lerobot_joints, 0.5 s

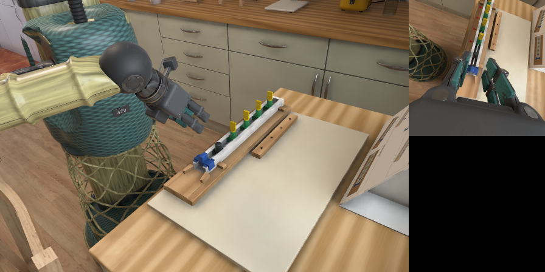R joints 110 43 89 116 129 62 -34, 583 41 208, -15 60 -79, 97 24 0, 35. Torso joints 446. Base. Camera 1089 -270 587, -67 45 -59, 60 79 -8
{"j1.pos": 110.5, "j2.pos": 42.6, "j3.pos": 89.1, "j4.pos": 116.0, "j5.pos": 129.5, "j6.pos": 62.1, "j7.pos": -33.8, "grip.pos": 31, "t1.pos": 446.4, "forward.pos": 0.0, "left.pos": 0.0, "turn_left.pos": 0.0}

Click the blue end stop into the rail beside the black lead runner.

{"done": true}
